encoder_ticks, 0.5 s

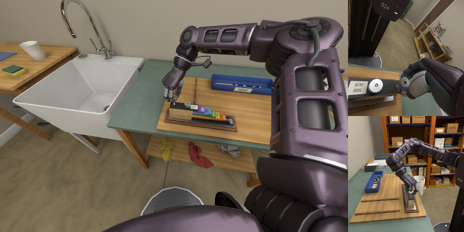R joints 115 32 -119 82 151 -77 -92, 467 -78 983, 0 0 -100, -59 81 0, 19, tips 12 24 104, 20 54 105, 5 56 105, -8 36 47, -18 35 42. Torso joints 590. Base. Camera 126 -15 1304, 61 -11 -79, -18 -98 0
3354,2408,690,2985,3767,1174,1003,19,12,24,104,20,54,105,5,56,105,-8,36,47,-18,35,42,590,0,0,2048

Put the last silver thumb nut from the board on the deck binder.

3326,2412,690,2993,3748,1196,996,4,14,36,100,19,48,103,5,49,103,-8,35,48,-18,35,42,590,0,0,2048
